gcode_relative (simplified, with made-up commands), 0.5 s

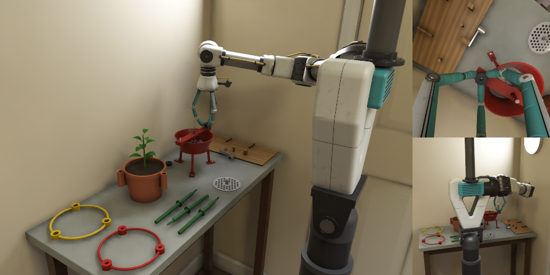R 620 -421 978, 0 0 -100, -2 100 0, 21, tips 0 -17 198, 15 9 199, -15 8 199. Base. Camera -114 751 1488, 49 -78 -38, -84 -54 2

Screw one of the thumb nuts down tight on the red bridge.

G91 G1 X0.6 Y-0.4 Z0.0 A0.2 B0.0 C-59.8 S6.2
